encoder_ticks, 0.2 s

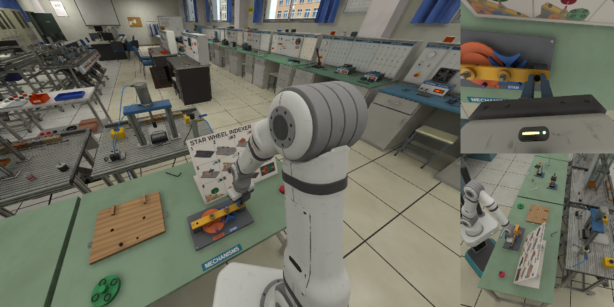R joints -26 20 132 -1 28 164, 402 168 77, 1 0 -100, 68 -73 1, 12. Torso joints 474. Base. Camera 8 161 715, 75 10 -65, 13 -99 0
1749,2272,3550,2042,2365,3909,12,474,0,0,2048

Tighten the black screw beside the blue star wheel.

1749,2271,3551,2043,2365,3923,0,474,0,0,2048
